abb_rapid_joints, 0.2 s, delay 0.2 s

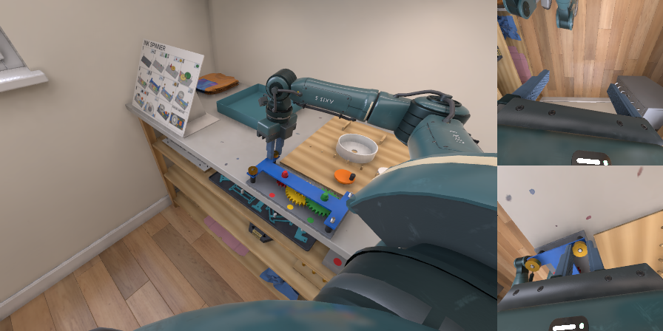R joints 71 69 -70 94 -97 92 21, 456 -408 59, 0 0 -100, 6 -100 0, 25. L joints 111 76 -97 139 -76 95 -117, 290 269 150, 0 0 -100, 0 100 0, 110. Torso joints 339. Base. Head -36 42. Camera 97 -49 454, 60 -44 -67, -59 -81 0
T_ROB_R: MoveAbsJ [70.8,69.2,-70.4,94.4,-96.6,91.9,20.8], vmax, fine, tool0;
T_ROB_R: g_MoveTo 24.9;
T_ROB_L: MoveAbsJ [111.1,76.4,-96.5,139.0,-76.2,95.4,-117.0], vmax, fine, tool0;
T_ROB_L: g_MoveTo 110.0;
Set_torso [339.3];
Set_base [0.0,0.0,0.0];
Set_head [-36.0,41.8];

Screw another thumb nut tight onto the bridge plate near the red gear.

T_ROB_R: MoveAbsJ [71.3,69.2,-71.3,94.3,-96.4,91.6,69.1], vmax, fine, tool0;
T_ROB_R: g_MoveTo 13.9;
T_ROB_L: MoveAbsJ [111.0,76.5,-96.6,139.1,-76.4,95.3,-117.0], vmax, fine, tool0;
Set_base [0.1,-0.1,0.0];
